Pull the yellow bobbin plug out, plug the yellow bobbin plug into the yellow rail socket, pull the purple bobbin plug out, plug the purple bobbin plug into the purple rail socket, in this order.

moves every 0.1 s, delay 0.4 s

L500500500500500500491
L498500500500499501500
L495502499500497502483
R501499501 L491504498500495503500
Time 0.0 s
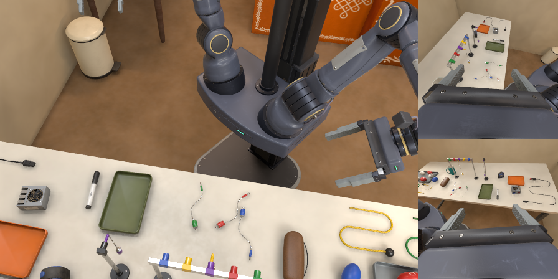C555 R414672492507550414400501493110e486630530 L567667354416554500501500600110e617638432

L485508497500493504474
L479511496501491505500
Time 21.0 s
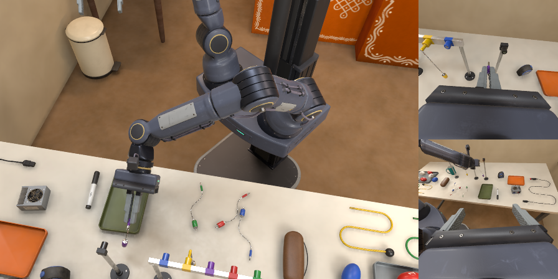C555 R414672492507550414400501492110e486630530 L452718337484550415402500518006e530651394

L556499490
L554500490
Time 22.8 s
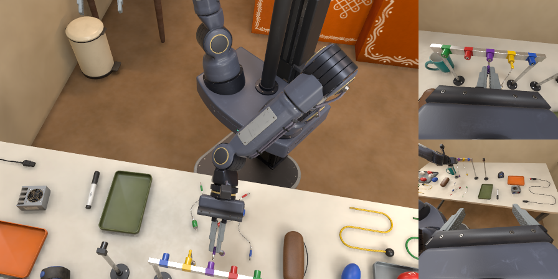C555 R414672491507550414400501492110e486630530 L502718319484550415402500518006e566637394

hold
L500499500
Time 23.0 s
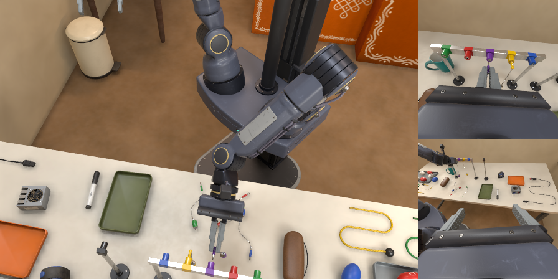C555 R414672491507550414400501492110e486630530 L502718319484550415402500518006e566637394

hold
hold
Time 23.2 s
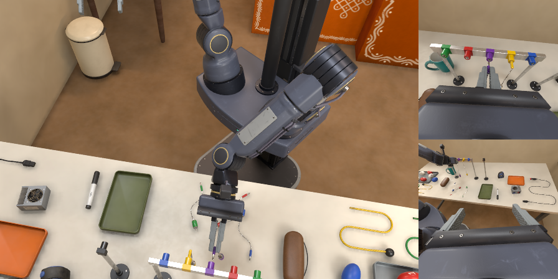C555 R414672491507550414400501492110e486630530 L502718319484550415402500518006e566637394

hold
hold
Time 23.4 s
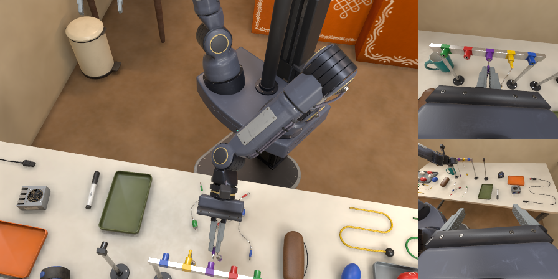C555 R414672491507550414400501492110e486630530 L502718319484550415402500518006e565638394

hold
L501498498
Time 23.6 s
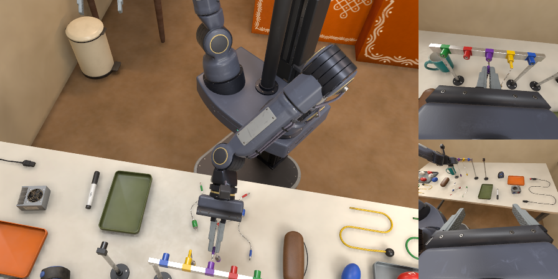C555 R414672491507550414400501492110e486630530 L502718319484550415402500518006e565638393

L501498497
L501499496
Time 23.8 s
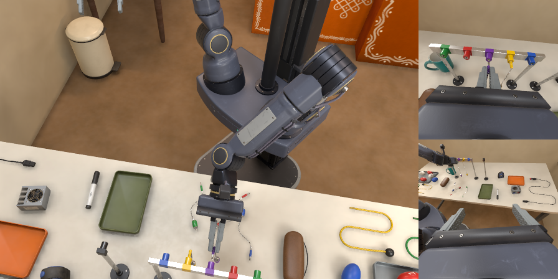C555 R414672491507550414400501492110e486630530 L502718319484550415402500518006e565638393

L500499497
L500499496
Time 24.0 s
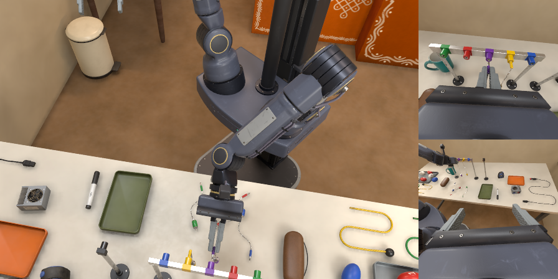C555 R414672491507550414400501492110e486630530 L502718319484550415402500518006e565638393

L501499497
hold
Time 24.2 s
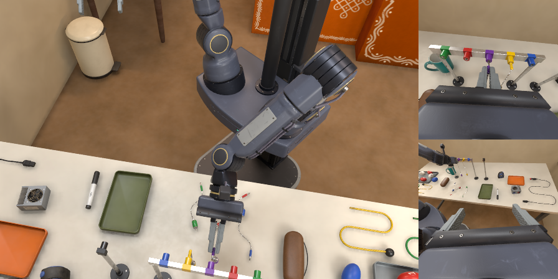C555 R414672491507550414400501492110e486630530 L502718318484550415402500518006e565638393

hold
hold
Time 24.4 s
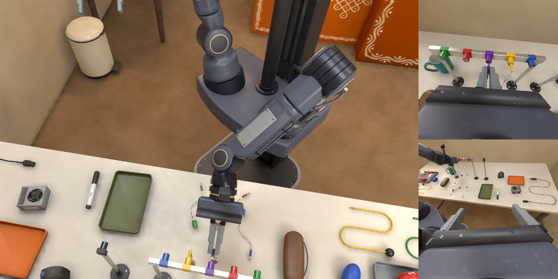C555 R414672491507550414400501492110e486630530 L502718317484550415402500518006e565638393

hold
hold
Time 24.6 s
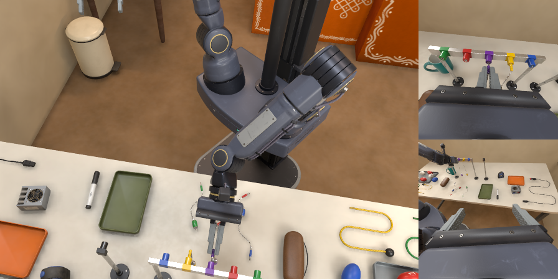C555 R414672492507550414400501492110e486630530 L502718317484550415402500518006e565638393

L502501502
L503502506
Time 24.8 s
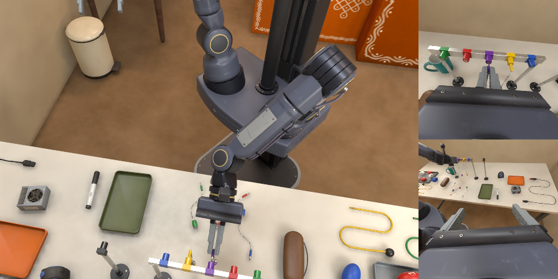C555 R414672492507550414400501492110e486630530 L502718317484550415402500518006e565638393

L502502507
hold
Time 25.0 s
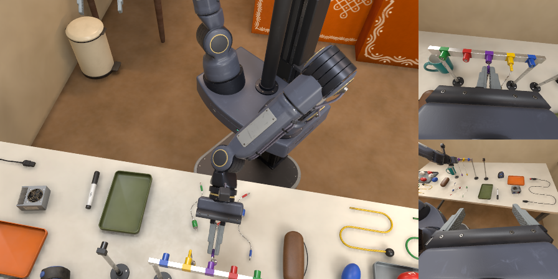C555 R414672492507550414400501492110e486630530 L502718317484550415402500518006e565638393

L501499500
L501499498
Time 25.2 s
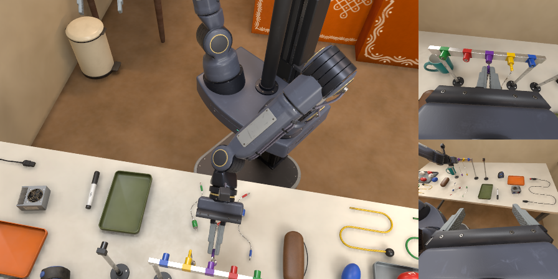C555 R414672491507550414400501492110e486630530 L502719318484550415402500518006e565638393

hold
hold
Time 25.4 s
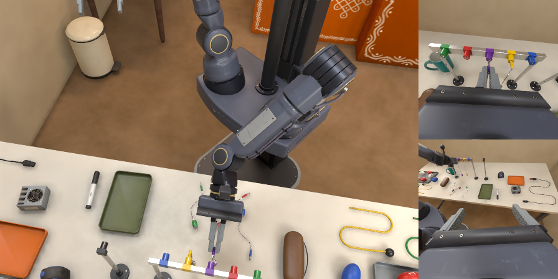C555 R414672491507550414400501492110e486630530 L502719319484550415402500518006e565638393

hold
L501500499
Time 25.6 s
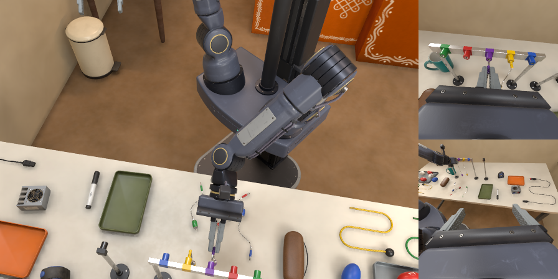C555 R414672491507550414400501492110e486630530 L502719319484550415402500518006e565638393

L500500498
L500500498
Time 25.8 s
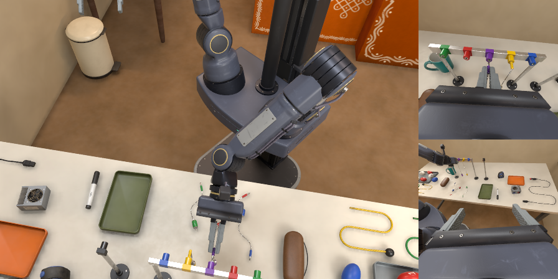C555 R414672491507550414400501492110e486630530 L502719319484550415402500518006e565638393

L500500498
L501500497
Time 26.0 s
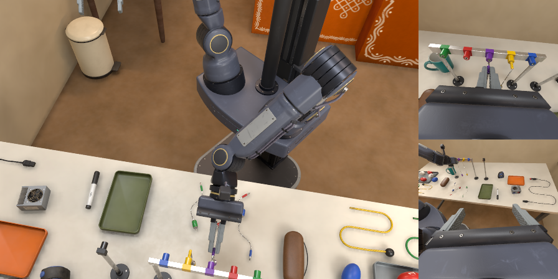C555 R414672492507550414400501492110e486630530 L502719318484550415402500518006e565638393

L501500497
L501499497
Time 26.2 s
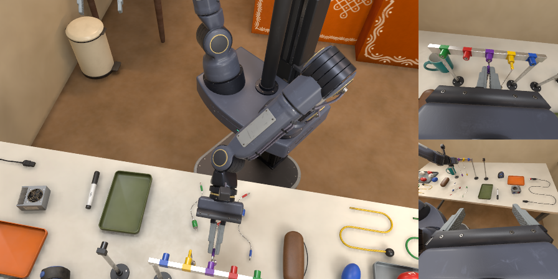C555 R414672492507550414400501492110e486630530 L502719318484550415402500518006e565638393

hold
hold
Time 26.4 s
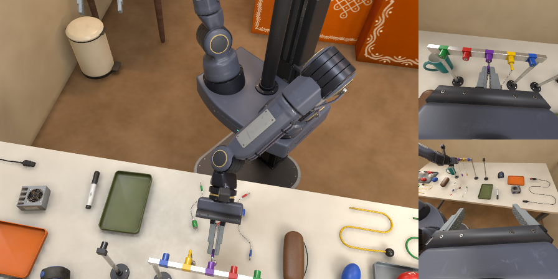C555 R414672492507550414400501492110e486630530 L502719318484550415402500518006e565638393

hold
hold
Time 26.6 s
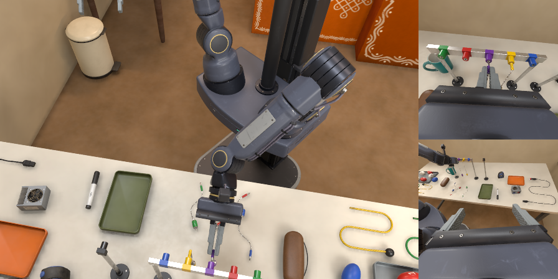C555 R414672492507550414400501492110e486630530 L502719318484550415402500518006e565638393

L502499502
L503499507
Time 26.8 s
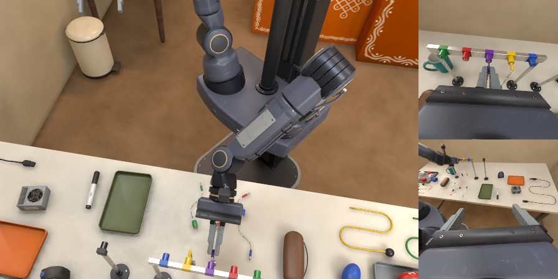C555 R414672492507550414400501492110e486630530 L502719318484551415402500518006e565638393

L502499507
hold
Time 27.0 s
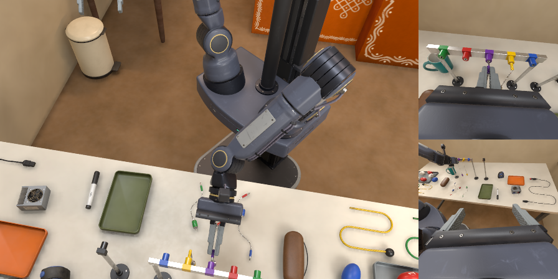C555 R414672492507550414400501492110e486630530 L502719318484551415402500518006e565638393

L501499500
L501499499
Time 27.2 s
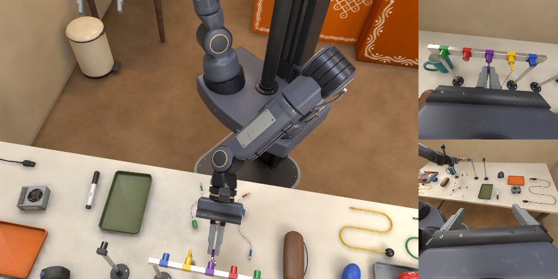C555 R414672491507550414400501492110e486630530 L502719318484550415402500518006e565638393

hold
hold
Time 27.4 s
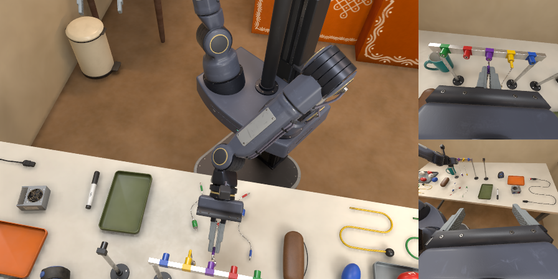C555 R414672491507550414400501492110e486630530 L502719319484550415402500518006e565638393

L501500500
hold
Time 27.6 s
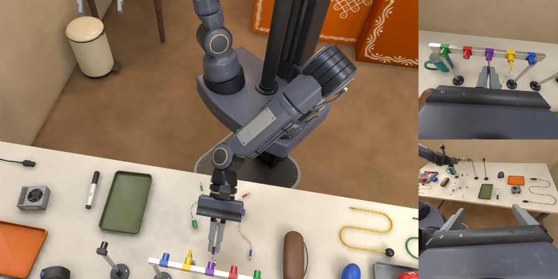C555 R414672491507550414400501492110e486630530 L502719319484550415402500518006e565638393

hold
L501499500
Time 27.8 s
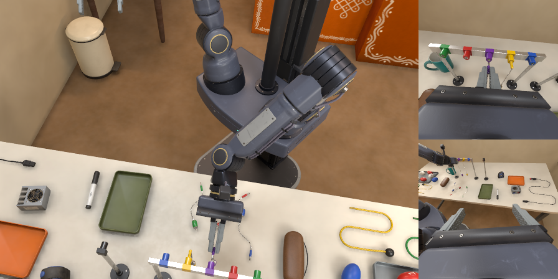C555 R414672491507550414400501492110e486630530 L502719319484550415402500518006e565638393

hold
hold
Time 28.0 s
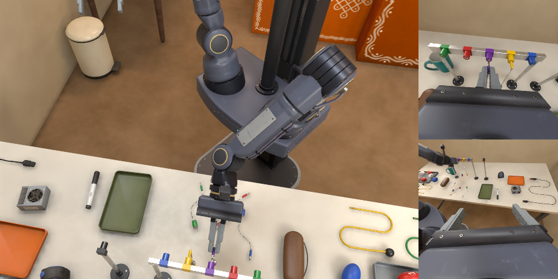C555 R414672492507550414400501492110e486630530 L502719319484550415402500518006e565638393

L501499500
L500498498
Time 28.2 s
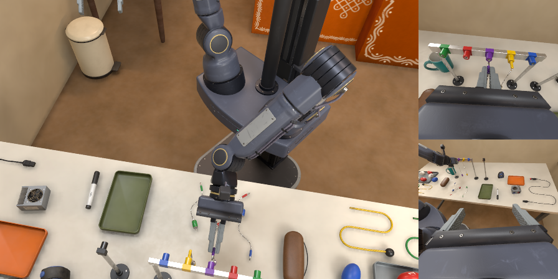C555 R414672492507550414400501492110e486630530 L502719319484550415402500518006e565638393

L500499497
L500499497
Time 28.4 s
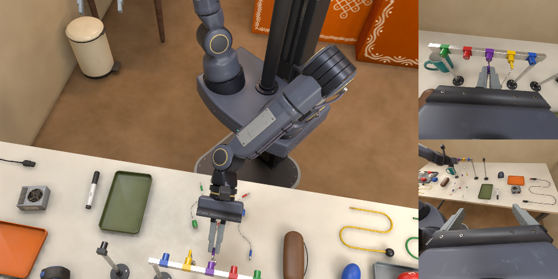C555 R414672492507550414400501492110e486630530 L502719319484550415402500518006e565638393

L501500497
L501499497
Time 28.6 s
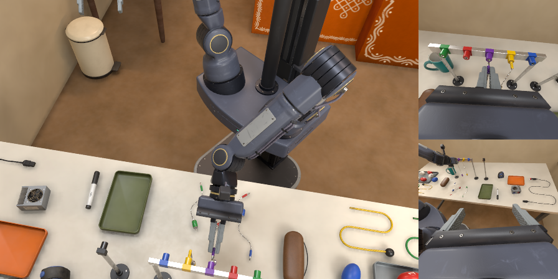C555 R414672492507550414400501492110e486630530 L502719318484550415402500518006e565638393

hold
hold
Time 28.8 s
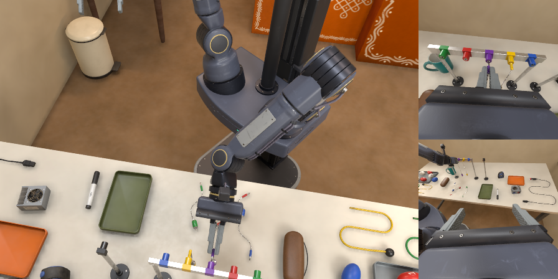C555 R414672491507550414400501492110e486630530 L502719318484550415402500518006e565638393

hold
hold
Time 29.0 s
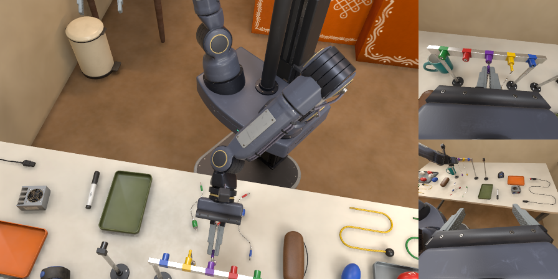C555 R414672492507550414400501492110e486630530 L502719317484550415402500518006e565638393

hold
L501499499502500499500
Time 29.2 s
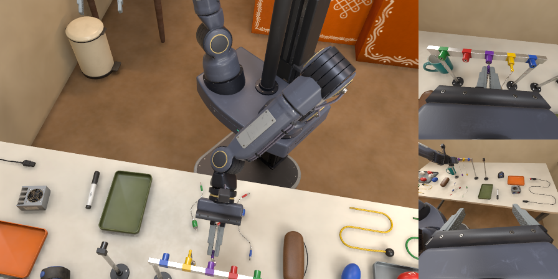C555 R414672492507550414400501492110e486630530 L502719317484550415402500518006e565638393

L500498499505500499500
L500498499505500499500
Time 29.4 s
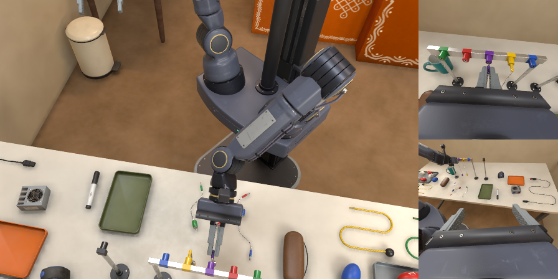C555 R414672492507550414400501492110e486630530 L502719317484550415402500518006e565638393

L500498498503500500500
hold
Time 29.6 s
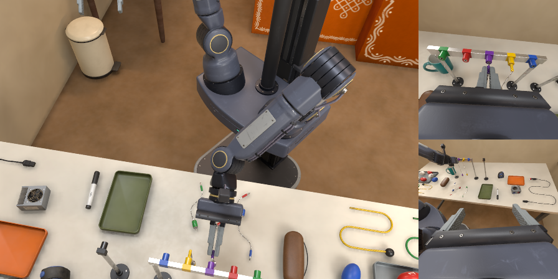C555 R414672492507550414400501492110e486630530 L502718317485551415402500518006e565638393

hold
hold
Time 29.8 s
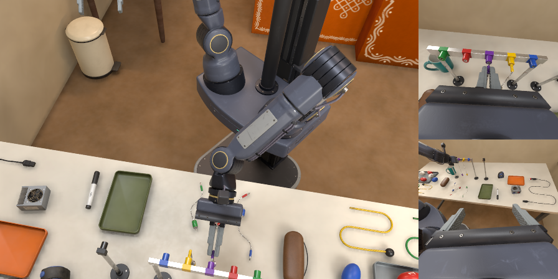C555 R414672491507550414400501492110e486630530 L501718317485555418402500518006e565638393

hold
L500499498
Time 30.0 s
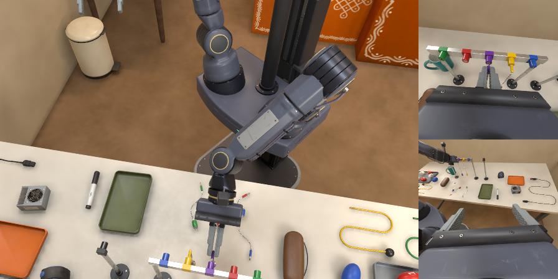C555 R414672491507550414400501492110e486630530 L501718316485556418402500518006e565638393

L500499496
L499499494
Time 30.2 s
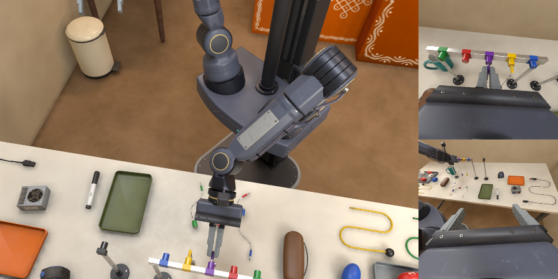C555 R414672491507550414400501492110e486630530 L501718316485556418402500518006e565638393

L499499493
L499499493
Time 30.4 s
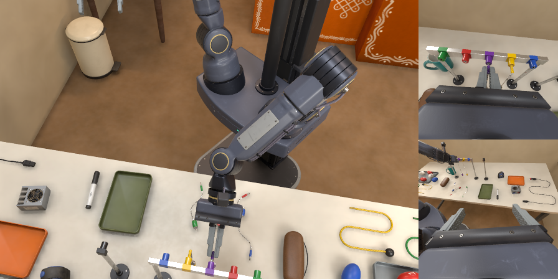C555 R414672491507550414400501492110e486630530 L501718316485556418402500518006e565638393

L499499494
hold
